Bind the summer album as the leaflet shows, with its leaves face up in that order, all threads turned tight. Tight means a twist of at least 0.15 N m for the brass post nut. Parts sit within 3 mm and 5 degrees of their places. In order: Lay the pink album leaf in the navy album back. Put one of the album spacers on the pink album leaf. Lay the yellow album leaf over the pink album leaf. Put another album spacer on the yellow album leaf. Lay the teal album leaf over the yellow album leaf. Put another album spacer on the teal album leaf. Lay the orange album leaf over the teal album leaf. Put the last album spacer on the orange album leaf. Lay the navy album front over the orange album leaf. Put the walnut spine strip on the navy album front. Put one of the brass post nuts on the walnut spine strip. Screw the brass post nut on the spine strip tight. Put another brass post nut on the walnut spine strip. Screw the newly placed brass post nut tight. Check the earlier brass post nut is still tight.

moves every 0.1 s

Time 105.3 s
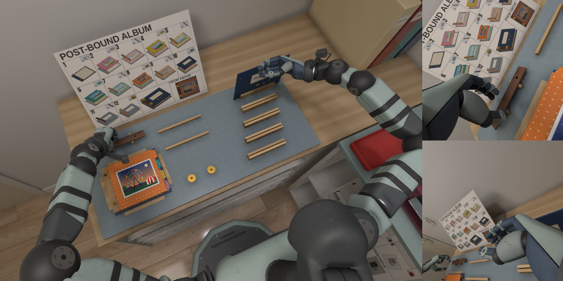C568 R543679377407507463468534588018t513524604i518554606m504554605r489555603e638672314 L423714331500600501515501401029t512482604i520440605m505439605r492466555e435632244

R539496535511498508500 L503504520501478500500
R539497535511498508500 L501509514501483500500
R538496534512498508500 L500514508500489501500
R536499532511498507500 L500514503500495500500
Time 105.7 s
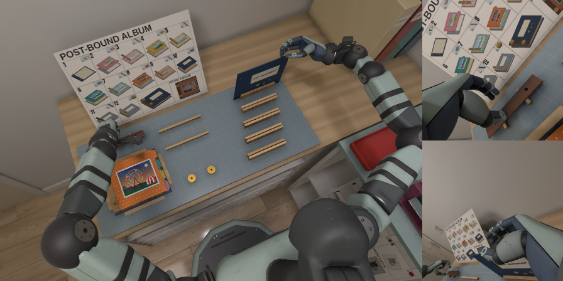C568 R561677394408502461462513591018t513524604i518554606m504554605r489555603e635674318 L424718339499600501540501409029t512482604i520440605m505439605r492466555e440633255

R533504529510498507500 L500511500
R524517521507498505500
R516532513504499503500 L499501498
R509543506502500502500
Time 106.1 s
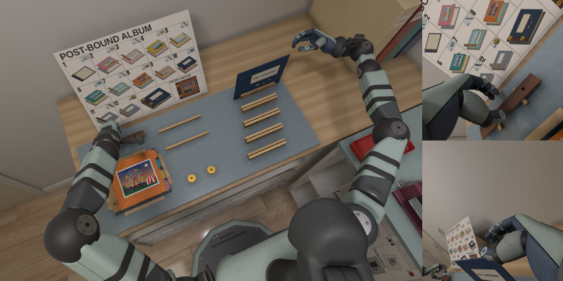C568 R572685404409501458458500591018t513524604i518554606m504554605r489555603e624683326 L424721339500600501541501409029t512482604i520440605m505439605r492466555e439634256

R503549501
R501549499
R500546499
R500535499
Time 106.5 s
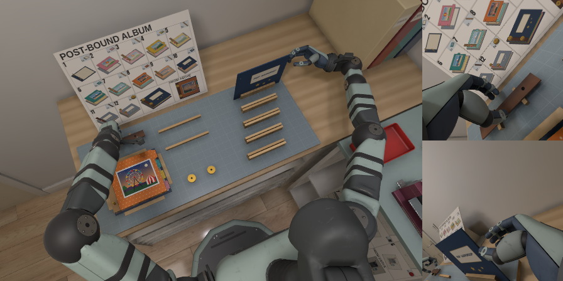C568 R573707405409500458458499591018t513524604i518554606m504554605r489555603e616695329 L424721339500600501541501409029t512482604i520440605m505439605r492466555e439634256

R499521498
R499509497
hold
hold
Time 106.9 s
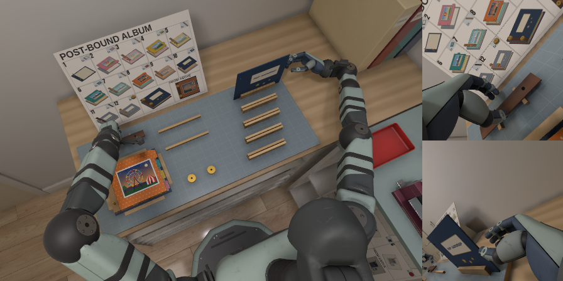C568 R574713405409500458458499591018t513524604i518554606m504554605r489555603e610699330 L424721339500600501541501409029t512482604i520440605m505439605r492466555e439634256

hold
hold
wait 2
L499500498
L498500498
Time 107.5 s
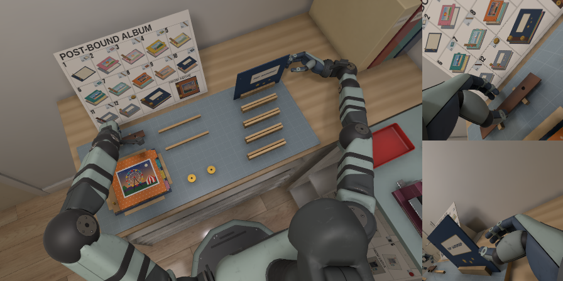C568 R574713405409500458458499591018t513524604i518554606m504554605r489555603e610699330 L424721339500600501541501409029t512482604i520440605m505439605r492466555e439634256

hold
hold
hold
R495498496 L500502498
R491497493 L501505497500500501500
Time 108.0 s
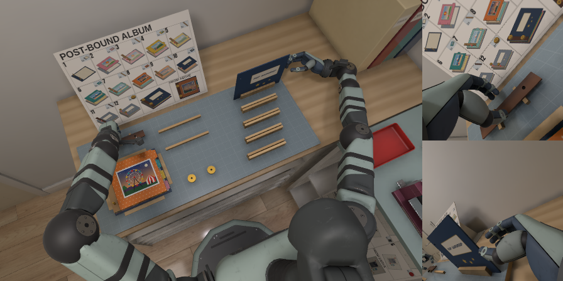C568 R573713405409500458458499591018t513524604i518554606m504554605r489555603e611699330 L424722339500600501541501409029t512482604i520440605m505439605r492466555e439635256

R486497490 L501507497
R482498489 L500508497
R480499489 L499508497
R480499489 L499507498
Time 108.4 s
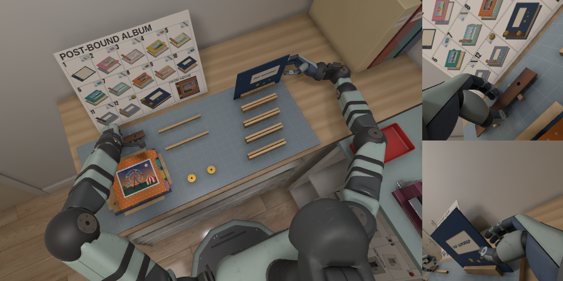C568 R566713401409500458458499591018t513524604i518554606m504554605r489555603e620697326 L424725338499600501541501409029t512482604i520440605m505439605r492466555e438636257

R484498491 L499504499
R489498494 L500502499
R495499497 L500501499
hold
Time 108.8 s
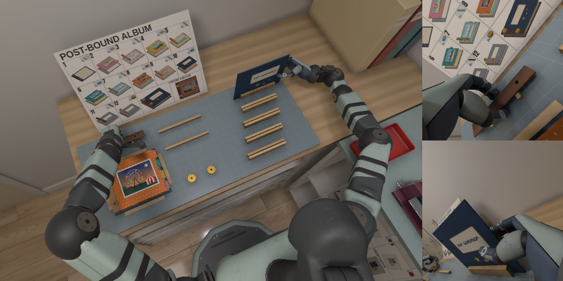C568 R561712399409500458458499591018t513524604i518554606m504554605r489555603e622696325 L424727338499600501541501409029t512482604i520440605m505439605r492466555e438637257

hold
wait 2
R499499498
R498498497
hold
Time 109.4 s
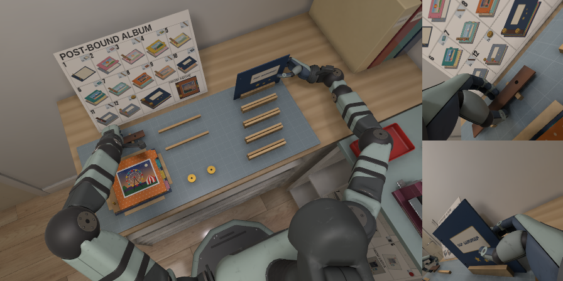C568 R560712398409500458458499591018t513524604i518554606m504554605r489555603e623696325 L424727338499600501541501409029t512482604i520440605m505439605r492466555e438637257

hold
R499499499
hold
Rt500501500i500497500m500499500r500497500 Lt500499500i500501500m500501500
Rt500504500i500494500m500495500r500494500 Lt500496500i500505500m500505500
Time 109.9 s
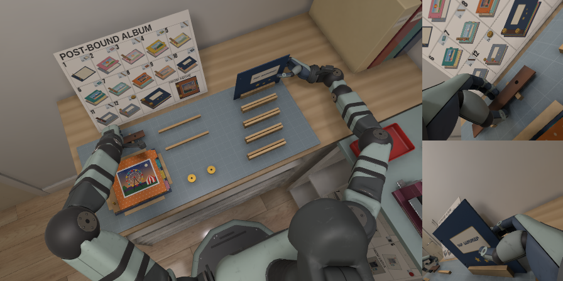C568 R560712398409500458458499591017t513525604i518553606m504554605r489554603e622696325 L424727338499600501541501409029t512482604i520440605m505439605r492466555e438637257

Ri500494500r500494500
Rt499504500i500493500m500495500r500494499 Lt500496500m500504500
Rt499504500i500493500m500495500r500494499 Li500501500m500501500
Rt500504500i500494499m500495500r500494500 Lt501494499i500502499m500502499r500500498
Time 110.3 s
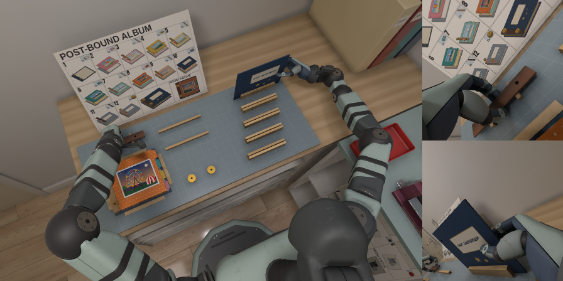C568 R560712398409500458458499591006t513529604i518546606m504548605r489547602e622696325 L424727338499600501541501409022t512479604i520444605m505444605r492466555e438637257

Rt500504500m500495500
Rt500502500r500497500 Lt501493499i500504499m500503499r500500497
Rt501507498i499495499m500499499
Rt501513495i499492497m500499498r501497499 Lr500500498
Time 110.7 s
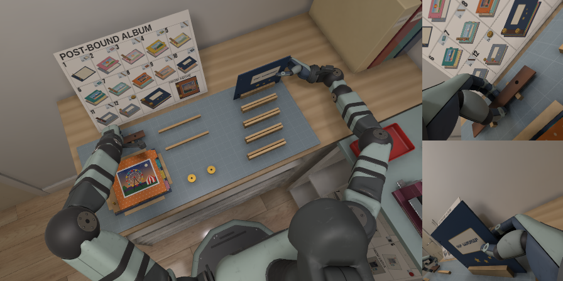C568 R560712399409500458458499591001t512530605i518543606m504544605r489543603e622696325 L424727338499600501541501409021t513477604i520444605m505444605r492466553e438637257

Rt502517493i499490496m500497498r501496498 Lm500503499r500500498
Ri499490496 Lr500500498
Rt502516494i499489496
Lr500499498
hold
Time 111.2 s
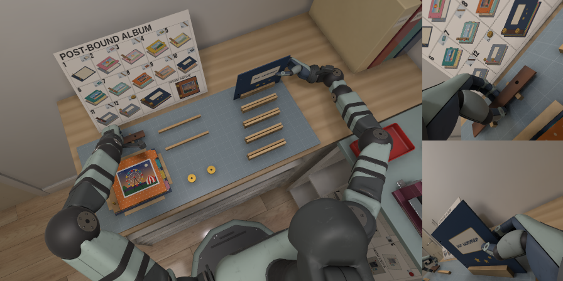C568 R560712399409500458458499591000t513532604i518542605m503543604r489543602e622696325 L424727338499600501541501409021t513477605i520444605m506444605r492466550e438637257

Rr500502500
Rt502517493i499494498r500504500
Lt500494498r500499499
hold
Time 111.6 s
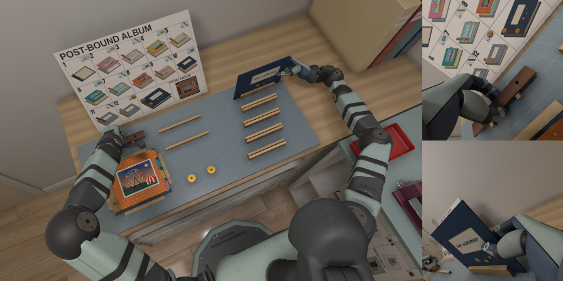C568 R560712398409500458458499591000t513532604i519542606m503544605r489546602e622696325 L424727338499600501541501409020t513477604i520444605m506444605r492465549e438637257

Ri498493497r500500501
Rr500499500
Rt501515494
hold
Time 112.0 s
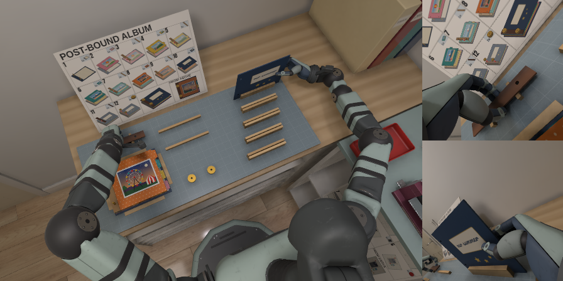C568 R560712398409500458458499591000t513533604i518543606m503544605r489546602e622696325 L424727338499600501541501409020t512477604i520445605m506444605r492464548e438637257

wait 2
R500495498 L500498499
R500490498 L500495499
R499483498499500499500 L500490498500502500500
R498477497 L500484498500505500500
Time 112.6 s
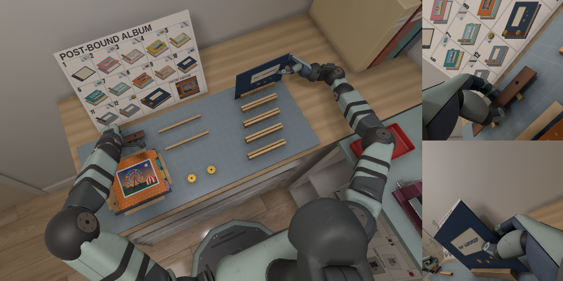C568 R560709398409500458458500591000t512533604i518543606m503544605r489546602e624693324 L424725338499600501540501408020t512477604i520445605m506444605r492464548e438636256

R494470493497500498500 L499477498500510500500
R489467488493500497500e516478492 L499472498500514500500
R481467481489500495500e516479490 L499471496501515500500
R473470474487500493500r500498500e514478490 L499474494501516500500
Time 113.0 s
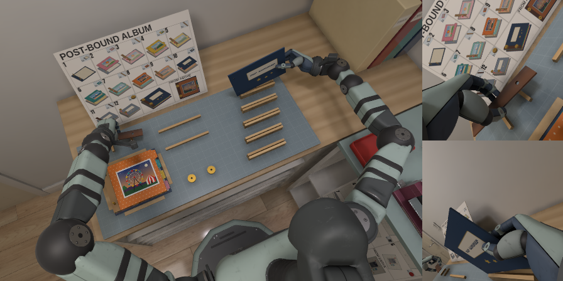C568 R555696394409500459459512590000t512533604i518543606m503545605r489547603e631684321 L424714338499600501522502403020t512477604i520445605m506444605r492464548e438632250

R467477469486500492500r500497500 L498481491500518500500
R463485467485501493500r500496500 L498488487499518500500
R460491466485501493500i499493497 L498494484499518499500
R458493465485500493500r500497499 L498496482500518499500
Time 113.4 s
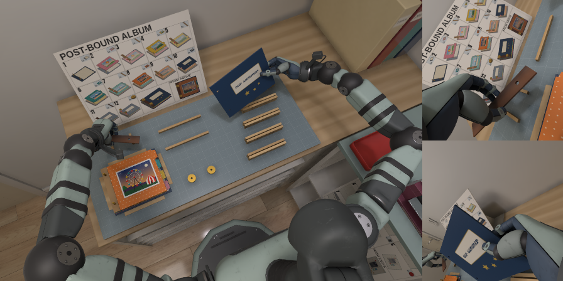C568 R539689380409501460463536585000t512534604i518544606m503544605r489544603e634678318 L423708333499600501495501400020t512477604i520445605m506444605r492464548e435631243

R458493464485500493500i499492497r500500499 L498497481500517500500
R459493464486500493500 L498497482500517500500
R459494465486500493500e483494514 L498497482500518500500t502494499i499503499
R458494465485501493500r501502500 L498496482500518500500
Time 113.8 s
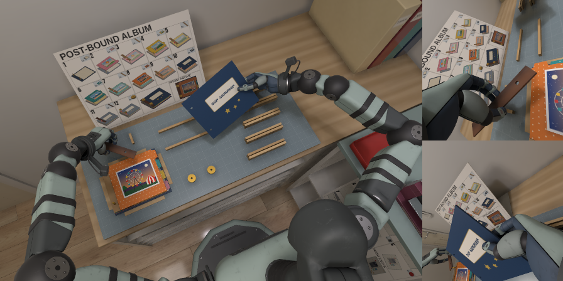C568 R521686364409502459468558575000t512534604i517545606m503544605r489544602e630674322 L423707325499600501468501405020t513477604i520445605m506444605r492464548e432632238

R459496465485501493500 L498496482500518500500
R459497465485500493500 L498496482499518500500
R460503466485500493500 L499496482499518500500
R461510468484500493500r499499500 L499497482500518500500
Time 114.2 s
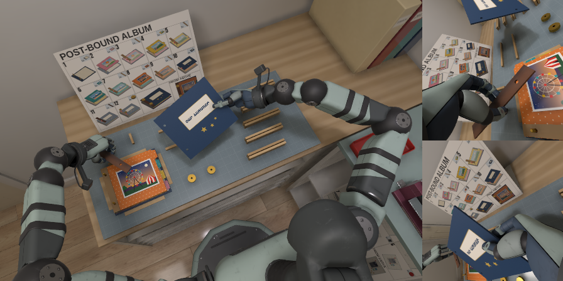C568 R505685351409503460475575562000t512534604i517545606m503545605r490546603e617669329 L422705318499600501446500416021t514477604i520444605m506444605r492464548e431632235

R462517468483501493500 L498497483500518500500
R463520469484501493500e461503515 L499496483500517500500
R463522469484500493500 L499496482499517500500t499494499
R463523469483500492500 L499496482499518500500
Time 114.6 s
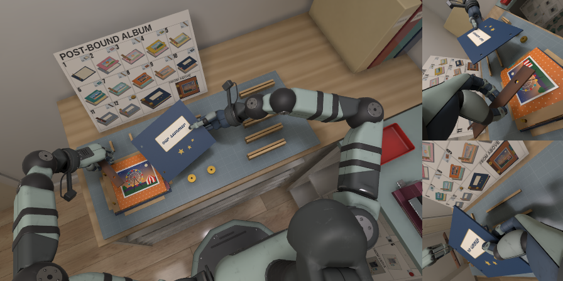C568 R485695335409503459486591538000t512534604i517545606m503545605r489546603e600669335 L421704310499600501423500436021t513477604i520444605m506444605r492464548e431632234

R463522470483501492500 L499497483500517500500
R463522470483501493500 L500497485500515500500
R465522470484501493500 L500497488499512501500
R468519473486500493500 L501498492499508501500
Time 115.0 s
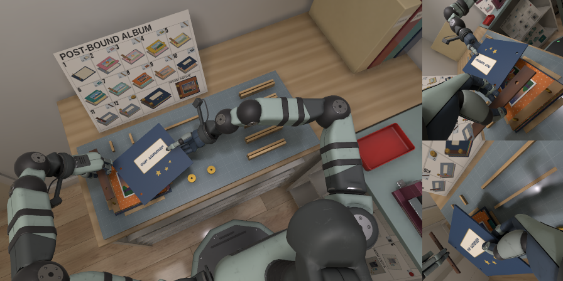C568 R469705322409504460499599514000t512534604i517545606m503545605r489546603e580671337 L420703304499600501410499456021t512478604i520444605m506444605r492464548e431631234

R476514480489500495500 L502499496500504500500
R486509487493500497500
R495504493 L502498499
R500500497499500500500 L502498499
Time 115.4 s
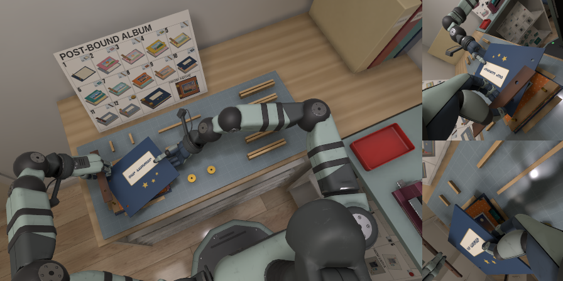C568 R461710316409505459505600502000t512534604i517545606m503545605r489546603e571673336 L420703303499600501409500459021t512478604i520444605m506444605r492464548e432631235

hold
hold
hold
hold
R502499500 L502499500
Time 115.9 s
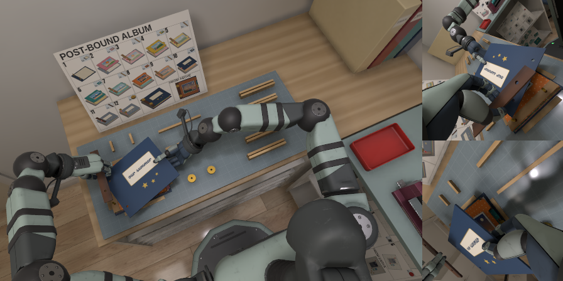C568 R461710316409505459505600502000t512534604i517545606m503545605r489546603e571673336 L420703303499600501409500459021t512478604i520444605m506444605r492464548e432631235

R503500501 L503499500
hold
hold
hold
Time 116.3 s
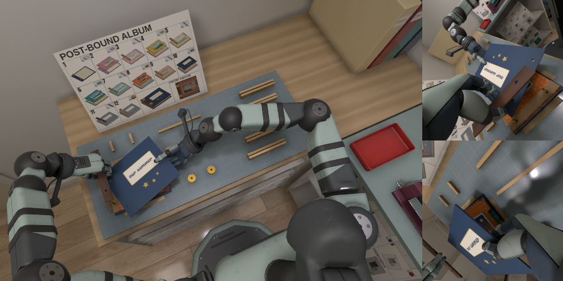C568 R461710316409505459504600502000t512534604i517545606m503545605r489546603e571674336 L421703303499600501409500459021t512478604i520444605m506444605r492464548e432631235

R500500498500502501500
R499501497500504501500e500507501
R498502496501506501500e499508501 Lt501493499i500503500
R496504495501508502500
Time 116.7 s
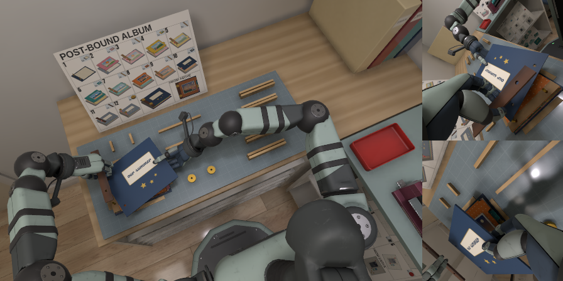C568 R460711315407504464504600502000t512534604i517545606m503545605r489546603e571676336 L421703303499600501409500459021t512477604i520444605m506444605r492464548e432632234

R494505494501509502500
R494507494502510502500
R494506493502510502500
R495505494501509502500 Lt500495498m500502500
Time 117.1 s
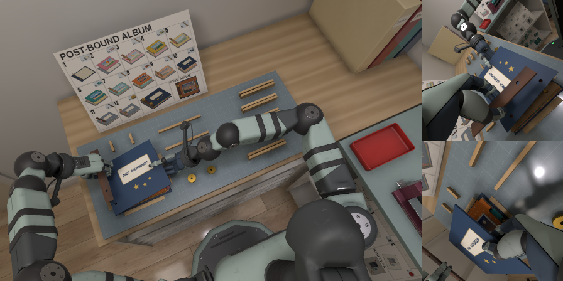C568 R457714313402502480501600504000t512534604i517545606m503545605r489546603e568678336 L421703303499600501409500459020t513477605i520444605m506444605r492464548e432632234

R497503496501507501500 Li499502499m500501500r500500501
R499502497500505501500 Lt500496499
Lt501495499i499503499m500503499
R501500499 Lt501494499
